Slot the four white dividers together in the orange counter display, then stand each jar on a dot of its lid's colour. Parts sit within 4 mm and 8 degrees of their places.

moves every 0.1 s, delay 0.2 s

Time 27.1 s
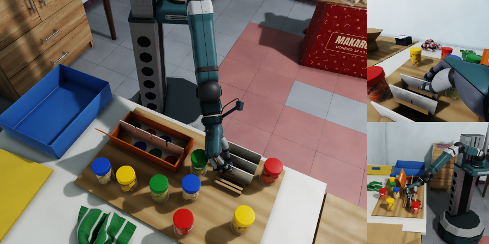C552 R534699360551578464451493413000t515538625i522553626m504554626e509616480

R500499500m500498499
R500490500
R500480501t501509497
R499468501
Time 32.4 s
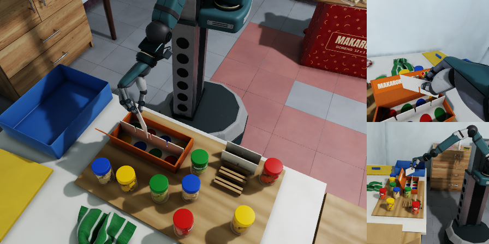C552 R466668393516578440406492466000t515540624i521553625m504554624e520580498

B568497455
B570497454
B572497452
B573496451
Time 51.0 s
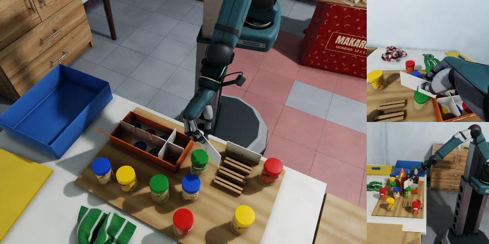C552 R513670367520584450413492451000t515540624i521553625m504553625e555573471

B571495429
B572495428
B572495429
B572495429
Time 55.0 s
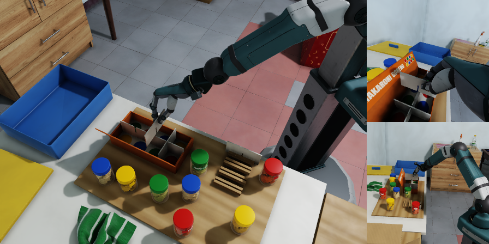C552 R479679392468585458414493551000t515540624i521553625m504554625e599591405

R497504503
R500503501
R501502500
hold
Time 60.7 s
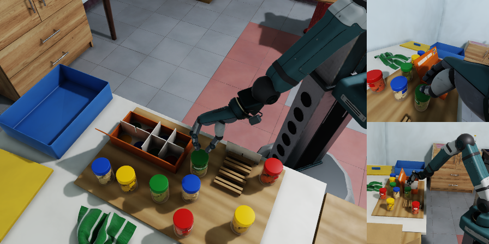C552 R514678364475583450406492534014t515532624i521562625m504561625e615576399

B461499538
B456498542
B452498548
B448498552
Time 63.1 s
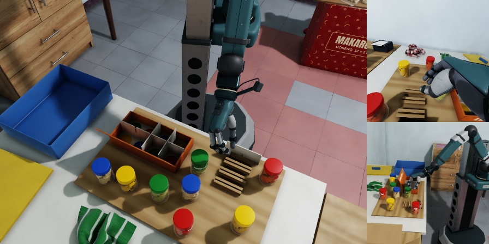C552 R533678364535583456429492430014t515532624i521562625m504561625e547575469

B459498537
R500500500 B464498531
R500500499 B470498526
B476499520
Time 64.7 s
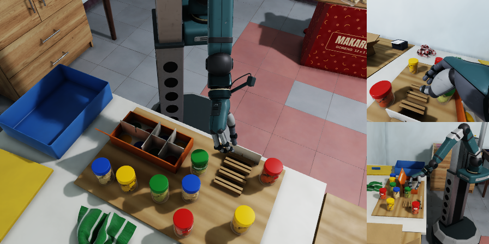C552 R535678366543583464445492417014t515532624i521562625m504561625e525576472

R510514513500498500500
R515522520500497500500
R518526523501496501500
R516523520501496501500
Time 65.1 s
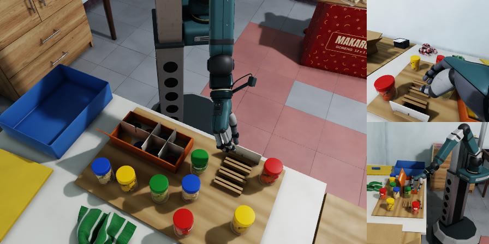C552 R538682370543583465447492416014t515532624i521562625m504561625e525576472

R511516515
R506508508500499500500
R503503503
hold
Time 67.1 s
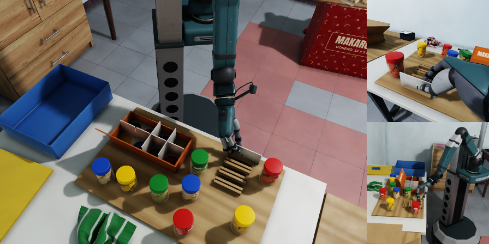C552 R544699378544584468451492413005t515537624i521557625m504556626e528582465

R500501500t500502499i500498499m500499499
Rt501507497i499497498m501498498
Rt501511496i499494498m501497498
Ri499494498m500496498
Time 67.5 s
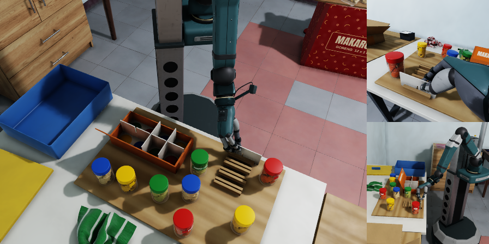C552 R544699378544584468451492413000t515538625i521553625m504552626e528582464

Ri500493498
hold
R500501501
hold
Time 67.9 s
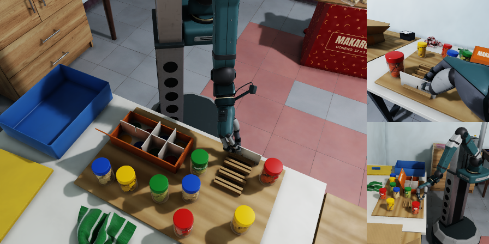C552 R544699378544584468451492413000t515539624i521553625m504553625e528582464

hold
hold
R500492500
R500482500
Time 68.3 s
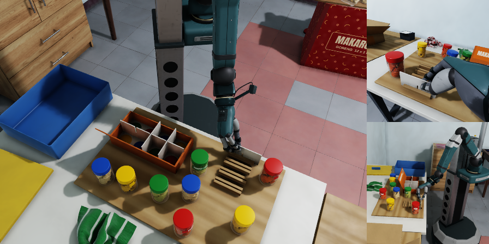C552 R544699378544584468451492413000t515539624i522553625m504553625e528582464

R498471499
R496464498500501500500
R490459495500502500500
R483458492500503500500
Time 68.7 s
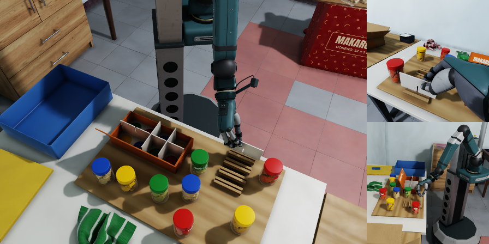C552 R543690378544584467451492413000t515539624i522553625m504552625e528578469

R475464490500505500500
R471473488500506500500
R475485489500505500500
R481494492500503500500
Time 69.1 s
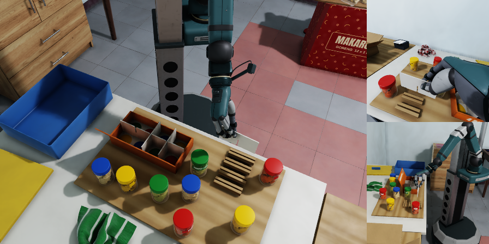C552 R534673374542584465446492416000t515539624i522552625m504552625e525571479

R489498495500502500500
hold
hold
hold
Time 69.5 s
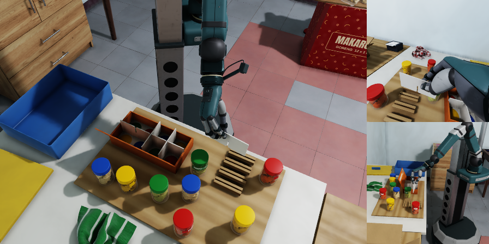C552 R528670371541584463442493419000t515539624i522552625m504552625e523570480

B501500498
B505500493
B511500486
B517500480
R500500500 B522500473
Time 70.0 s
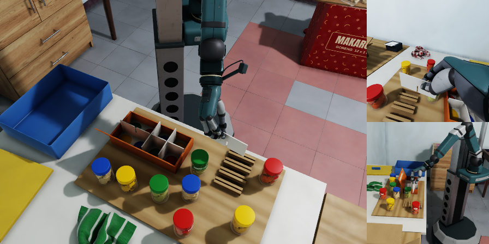C552 R527670371540583463441493420000t515539624i522552625m504552625e523570480

R499500500 B528499466
B533499460
B537499455
R500500500 B542498448
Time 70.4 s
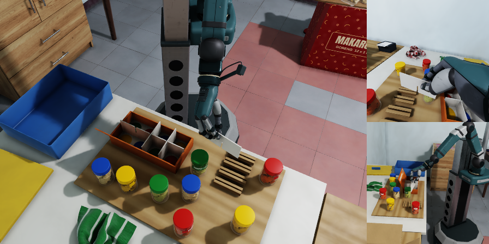C552 R524670371538584460435493424000t515539624i522552625m504552625e529570479

B546498440
R500500500 B550497436
R499500500500500500500 B553497432
B556496428
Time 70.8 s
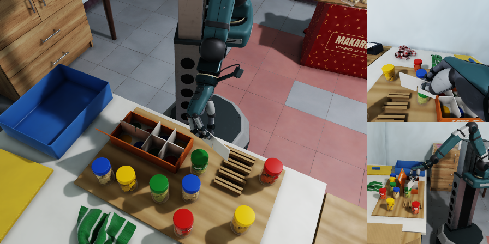C552 R518670371531584455425493435000t515539624i522552625m504552625e540570477

B558496425
B561496423
B562495421
B563495418
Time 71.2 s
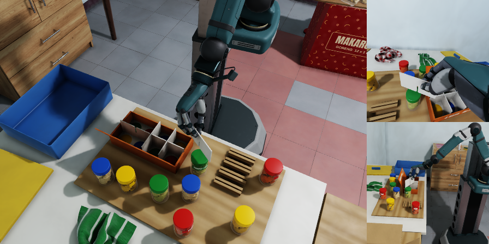C552 R508670373519584448411492455000t515539624i522552625m504552625e554570471

B563495420
B564495420
B563495420
B562495421
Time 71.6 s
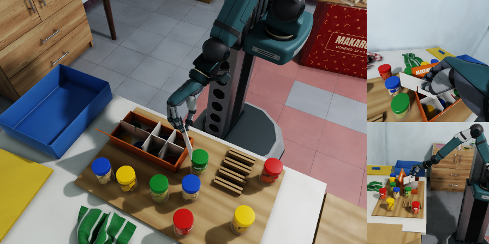C552 R499670377505584445403492479000t515539624i522552625m504552625e568570461

B560495423
B558495426
B556496430
B553496435
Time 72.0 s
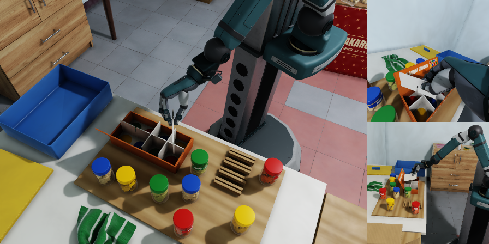C552 R491670384492584446400492504000t515539624i522552625m504552625e579570448

B549496438
B545496443
B541497450
R500500500 B537497457
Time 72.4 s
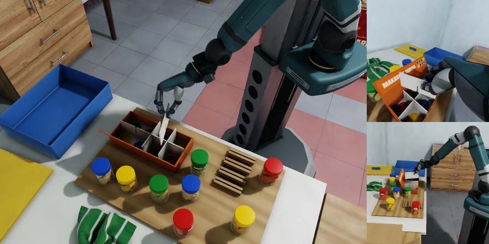C552 R486670390480584449403492525000t515539624i522552625m504552625e586570434

R500500500 B532498463
B527498471
R500500500 B521499478
B516499485
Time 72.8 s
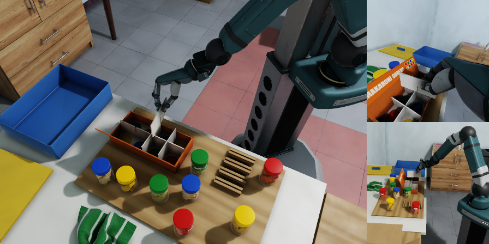C552 R483670396472584453409492540000t515539624i522552625m504552625e589570424

R500500500 B510499490
B505499495
hold
hold
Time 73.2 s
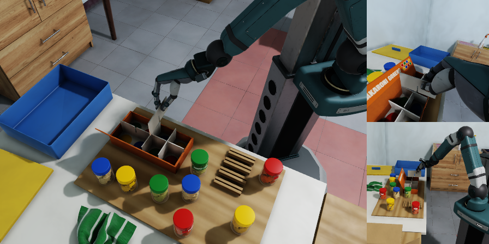C552 R483670397470584454411492545000t515539624i522552625m504552625e590570419

hold
R490505502500501500500 B500500500
R478510505500502501500
R465516508499502502500
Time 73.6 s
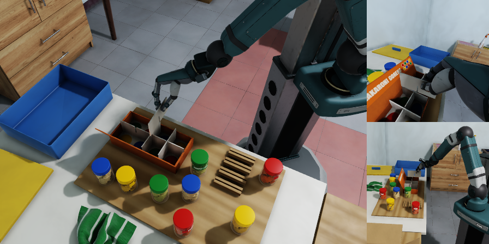C552 R483670397470584454411493545000t515539624i522552625m504552625e590570419

R459518510499503502500
R465516509499503502500
R475512506
R487507504
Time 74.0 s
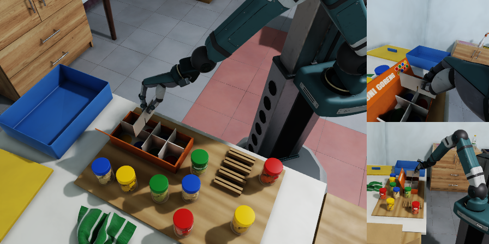C552 R469677400467583454412491548000t515539624i522552625m504552625e578578419

R496505503
R500503501500500501500
R501503501
hold
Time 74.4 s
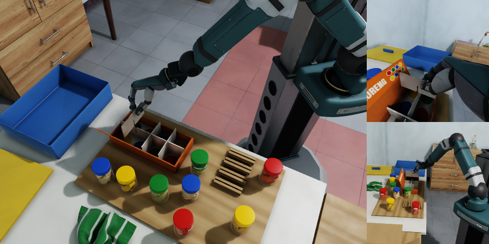C552 R462680401465582455413491549000t515539624i522552625m504552625e573583419

R500501500
hold
hold
hold
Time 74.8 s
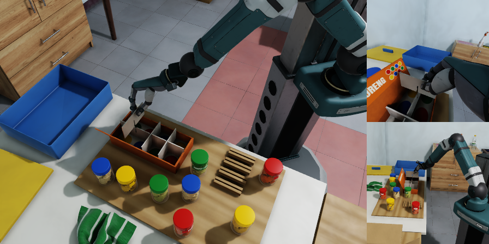C552 R462681401465582455413490549000t515539624i522552625m504552625e572584419

R500505500
R500511500
R500515500t500510496m501496498
R500516500
R500517500
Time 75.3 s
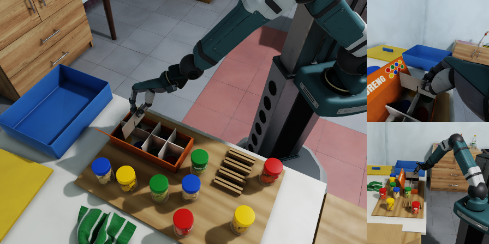C552 R462684401465582455413490549000t515539624i522552625m504552625e571585419

R500518500
R501519500
R501518501
R501515501
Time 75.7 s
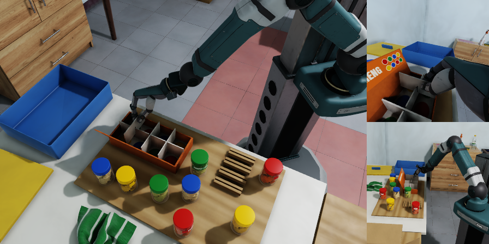C552 R462691401465582455413490549000t515539624i522552625m504553625e567589419

R500510500
R500505500
hold
hold
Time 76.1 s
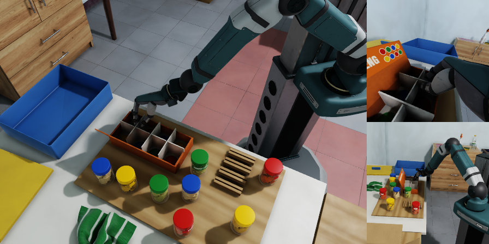C552 R463698401465582455413490549000t515539624i522552625m504552625e564593419

Rt500508498i499495498m500497499
R500499500t500503499i500498499m500499499
Rt500499500i500501500m500501500
R500498500t500497500i500503500m500503500
R500490500t500495500i500505500m500505500
R500480500t500493500i500508500m500508500
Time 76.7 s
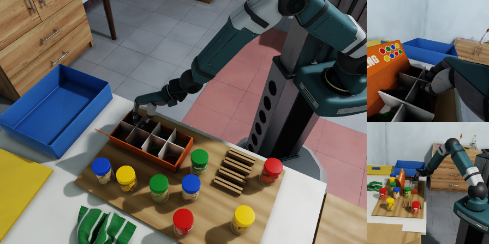C552 R463698401465582455413490549001t515538624i522554626m504554625e564593419

R501471498t500497500m500506500
R502464495500499499500t500496500i500506500m500506500
R506460487500498499500t500486500i500516500m500516500
R510460477501496499500t500475500i500525500m500522500
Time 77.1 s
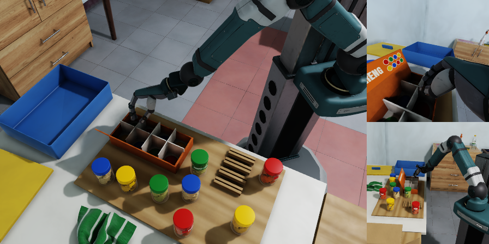C552 R463690401465582455413490549014t515532624i522561625m504561625e568588419

R514466467501493499500
R517475460501492499500m500512500
R518484455501491498500
R519491453502490498500
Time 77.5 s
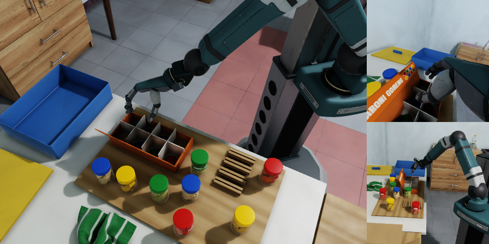C552 R468672390470583453410491542059t515510624i522585626m504583625e578579416

R520496452502490498500
R520499451501490499500
R521502451501490499500
R521505451502490498500
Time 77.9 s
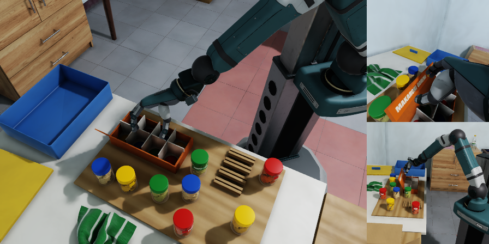C552 R476669370479585452404492528065t515507624i522587625m504587625e583576411

R520508452502490498500
R520511452501490499500
R519513455501491499500
R518514459501492499500
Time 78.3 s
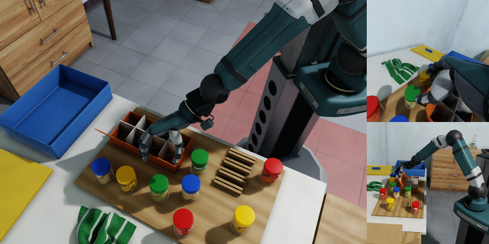C552 R484671352487586451401494515065t515507624i522587625m504587625e585576404

R514512469501494500500
R509509479501496500500
R505504489500498500500
R502502496
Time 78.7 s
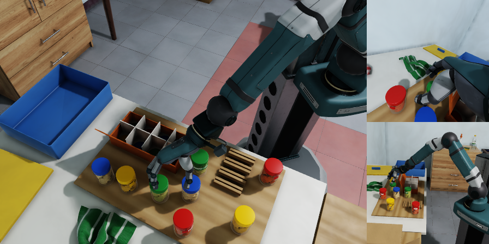C552 R492677334494588452400495502065t515507624i522587625m504587625e584580397

hold
hold
hold
B496500506
B490500517
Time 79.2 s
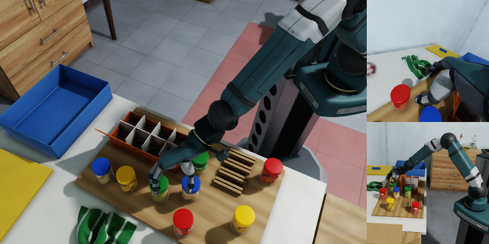C552 R493678332495587452400495501065t515507624i522587625m504587625e584580395

B483500529
R501499500 B477499540
B471499550
B467498557
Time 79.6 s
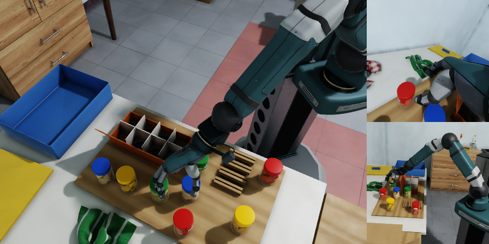C552 R496678330497587452400495497065t515507624i522587625m504587625e585580397

R500500501500500500500 B463498564
B460498569
R500500500 B458497573
B457497576
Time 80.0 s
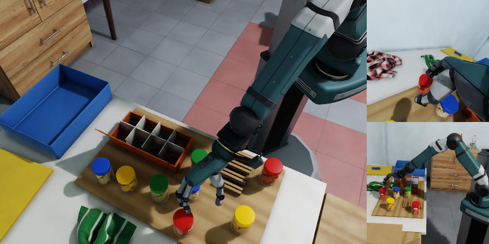C552 R512678322505587452402495481065t515507624i522587625m504587625e588580403

B457497574
B459497571
B462497568
B466498560
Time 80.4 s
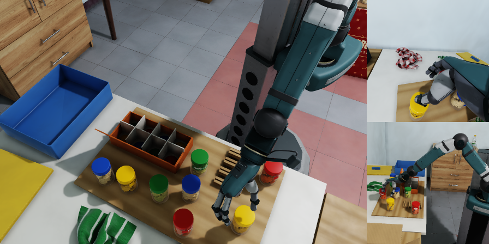C552 R537678316517587455410495456065t515507624i522587625m504587625e590580413

B471498551
B476499543
R500500499 B482499532
B488499521
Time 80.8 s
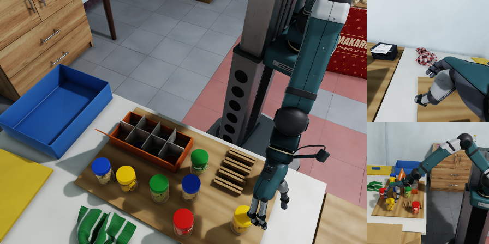C552 R557678315525587459420495440065t515507624i522587625m504587625e591580420

R500500500 B494499510
R500500500 B492499500
B480499495
B465500489
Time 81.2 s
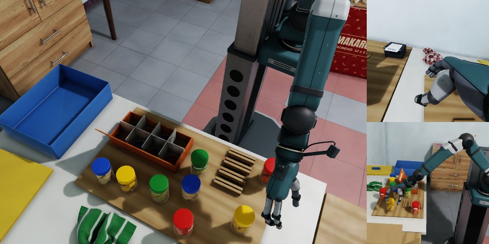C552 R563678316528587460424495435065t515507624i522587625m504587625e590580423

B453500483
B446501481
B446501480
B451501482
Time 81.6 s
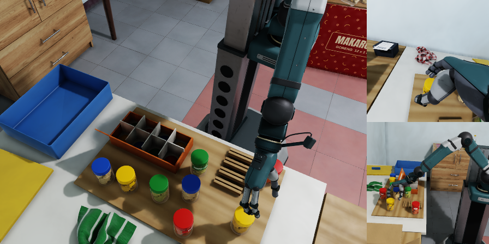C552 R548678324527588460423495436065t515507624i522587625m504587625e577580431

B460501486
B473500490
hold
hold
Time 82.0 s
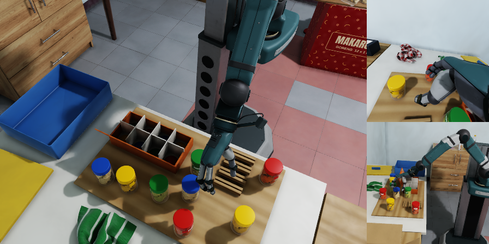C552 R523678339525587459420495440065t515507624i522587625m504587625e557580444

R501501499
hold
hold
hold
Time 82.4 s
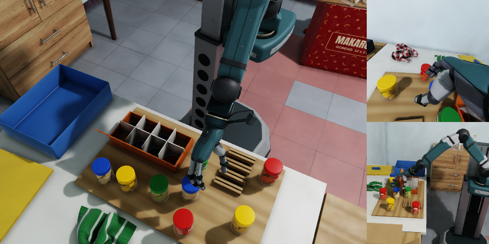C552 R519678341525588458419495441065t515507624i522587625m504587625e554580446

hold
hold
hold
R507501493500498500500
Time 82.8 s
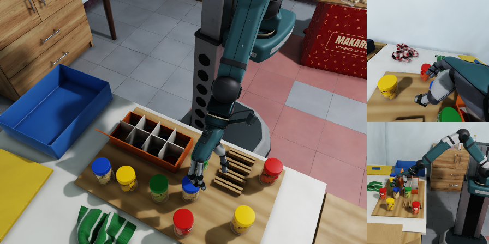C552 R520678341525588458420495441065t515507624i522587625m504587625e554580446

R514502485501496500500
R523504476501494500500
R529505469501493500500
R532506466502493500500
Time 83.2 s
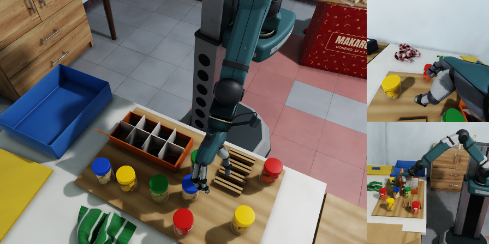C552 R523678338526588460421495438065t515507624i522587625m504587625e555582444

R531505468502493500500
R525504475501494501500
R517502483500496500500
R509501491
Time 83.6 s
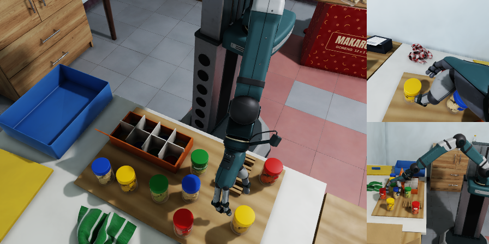C552 R534681325529589465427497431065t515507624i522587625m504587625e558589436

hold
hold
hold
R501509500
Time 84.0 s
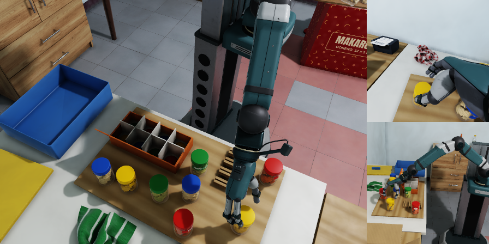C552 R540682319531589467431497428065t515507624i522587625m504587625e560592433

R500517500
R500521500
R500520500t500508501i500494500m500494500
R500514500t500513501i500488500m500488500
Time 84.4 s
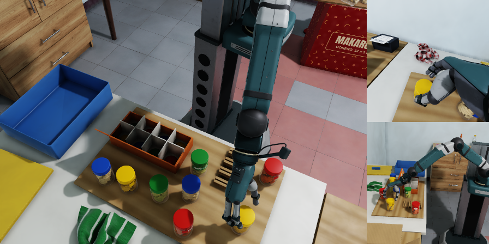C552 R540686319531589467431497428065t515507624i522587625m504587625e560593432

R500506500t500502500i500496500m500495500
Rt501506499i499497499m500499499
Rt501513498i499495499m500498499
Rt501521497i499489499m500495499
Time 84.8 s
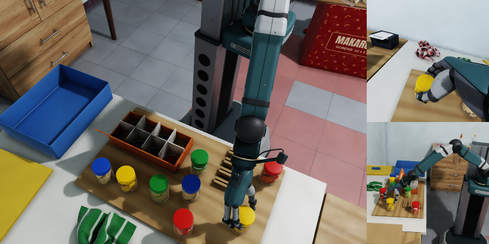C552 R540691319531589467431497428052t515513625i522580625m504580626e559596430

Rt501518497i500489499m500494499
Rt501519497i500486499m500491499
Ri500486498
hold
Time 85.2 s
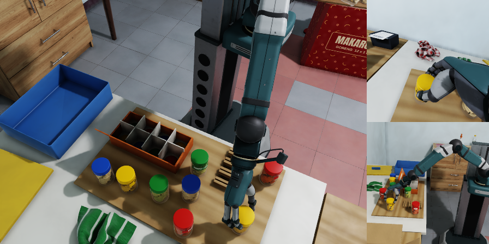C552 R540692319531589467431497428047t515517624i521579625m504580625e559596430

hold
R500491500
R499481502
R494472510500501500500
R488467519500502500500
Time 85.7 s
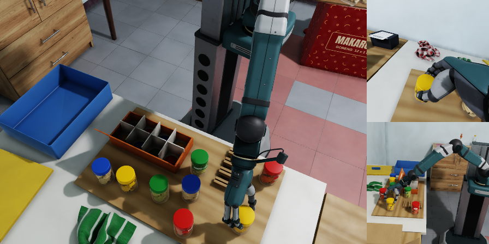C552 R540690319531589467431497428047t515516624i522578625m504579625e559596430

R482468527500504500500
R478472533500505500500
R476476537500506500500
R475479538500506500500
